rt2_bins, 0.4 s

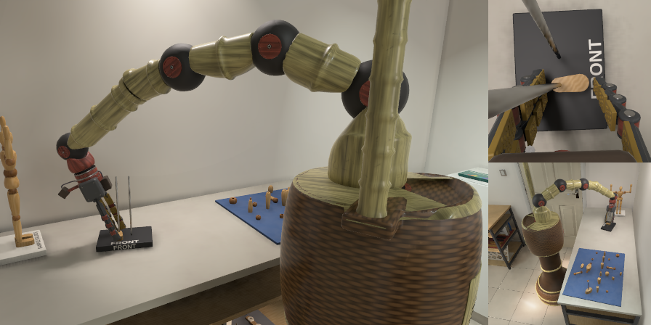R 730 111 868, -24 -27 -93, -74 67 0, 59. Base. Camera -144 776 1341, 52 -82 -24, -84 -54 3

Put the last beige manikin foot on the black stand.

0 128 129 139 128 128 128 142 128 128 128
